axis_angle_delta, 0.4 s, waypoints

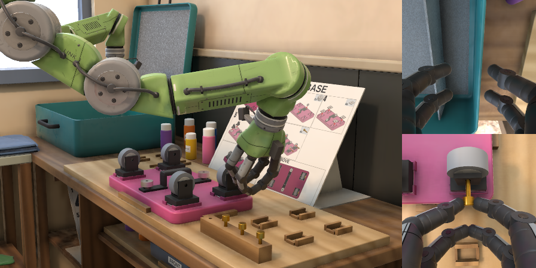R 550 -340 85, 1 43 -90, 100 -1 0, 7, tips 18 -12 146, 18 12 146, -18 4 143, -18 -6 143. L 607 424 156, 0 0 -100, -1 -100 0, 43, tips 18 30 146, 18 -29 146, -18 -29 146, -18 29 146. Base. Camera -134 -1233 404, 53 83 -19, 84 -54 0

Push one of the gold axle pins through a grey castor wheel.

right position: 0.0 1.5 0.0; rotation: 0.42 -0.91 -0.07 0.4; gripper: 0.0; thumb: 0.0 1.8 -0.9; index: 0.0 -2.8 -1.6; middle: 0.0 -1.9 -1.1; ring: 0.0 1.9 -1.0
left position: 0.0 0.0 0.0; rotation: 0.93 -0.03 0.35 0.4; gripper: 4.3; index: 0.0 0.0 0.1; middle: 0.0 0.0 0.0; ring: 0.0 -0.1 -0.1
base: 0.0 0.0 0.0
